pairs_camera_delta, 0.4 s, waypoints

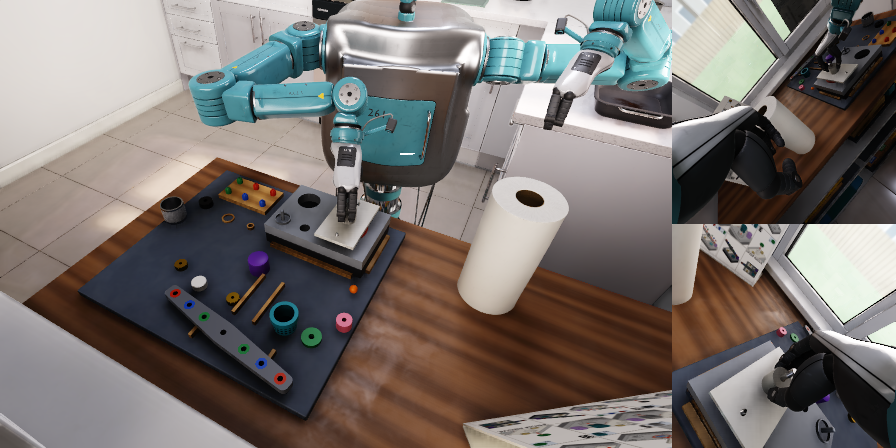R 26 -29 813, -1 74 67, -15 67 -73, 24, tips 14 27 124, 23 67 125, 5 65 125. L 418 -189 758, -2 73 69, 62 -53 58, 12, tips 17 -27 106, 18 -66 108, 7 -43 74. Base. Camera 650, 2 -73 -68

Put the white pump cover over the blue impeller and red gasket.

R: position x=+0 y=+6 z=+5 rotation rx=+0.0 ry=-0.4 rz=+0.2 grip=-14 thumb thumb_x=+4 thumb_y=+24 thumb_z=-8 index index_x=-2 index_y=-14 index_z=-4 middle middle_x=+0 middle_y=-10 middle_z=-4 | L: position x=+0 y=+0 z=+0 rotation rx=-0.2 ry=+0.5 rz=+0.5 grip=+1 thumb thumb_x=+0 thumb_y=+0 thumb_z=+0 index index_x=+1 index_y=+0 index_z=+0 middle middle_x=+0 middle_y=+0 middle_z=+0 | base forward=+0 left=+0 turn_left=+0.0
